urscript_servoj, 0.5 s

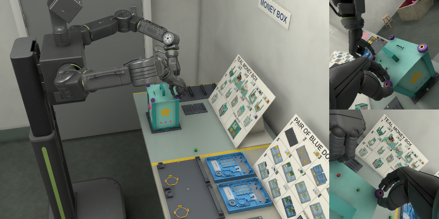R joints 111 29 -120 112 60 -64 96, 531 -73 193, 0 0 -100, 100 -3 0, 18, tips 8 24 104, 20 54 105, 5 56 105, -8 35 48, -18 34 44. L joints 94 34 -101 84 126 -59 -59, 529 66 192, 0 0 -100, 13 99 0, 17, tips 14 -24 104, 20 -52 105, 5 -55 105, -8 -36 47, -18 -35 42. Torso joints 739. Base. Camera 198 -1426 1092, 16 80 -58, 98 -21 -2
servoj([1.9388, 0.5071, -2.0869, 1.9582, 1.0439, -1.1145, 1.6700]) # right
rq_move(199) # right
set_thumb([0.008, 0.024, 0.104]) # right
set_index([0.020, 0.054, 0.105]) # right
set_middle([0.005, 0.056, 0.105]) # right
set_ring([-0.008, 0.035, 0.048]) # right
set_little([-0.018, 0.034, 0.044]) # right
servoj([1.6460, 0.5969, -1.7665, 1.4676, 2.1966, -1.0291, -1.0373]) # left
rq_move(201) # left
set_thumb([0.014, -0.024, 0.104]) # left
set_index([0.020, -0.052, 0.105]) # left
set_middle([0.005, -0.055, 0.105]) # left
set_ring([-0.008, -0.036, 0.047]) # left
set_little([-0.018, -0.035, 0.042]) # left
set_torso([0.739])
set_base([0.000, 0.000, 0.0000])

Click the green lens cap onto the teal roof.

servoj([1.9901, 0.5119, -2.0788, 1.9609, 1.1055, -1.1147, 1.6317]) # right
rq_move(161) # right
set_thumb([0.012, 0.018, 0.104]) # right
set_index([0.020, 0.060, 0.105]) # right
set_middle([0.005, 0.061, 0.105]) # right
set_ring([-0.008, 0.034, 0.053]) # right
set_little([-0.017, 0.033, 0.050]) # right
servoj([1.6756, 0.6015, -1.7475, 1.4718, 2.2052, -1.0618, -1.0134]) # left
rq_move(161) # left
set_thumb([0.013, -0.018, 0.104]) # left
set_index([0.020, -0.060, 0.105]) # left
set_middle([0.005, -0.061, 0.105]) # left
set_ring([-0.008, -0.034, 0.053]) # left
set_little([-0.018, -0.033, 0.048]) # left
set_base([0.000, 0.000, 0.0003])
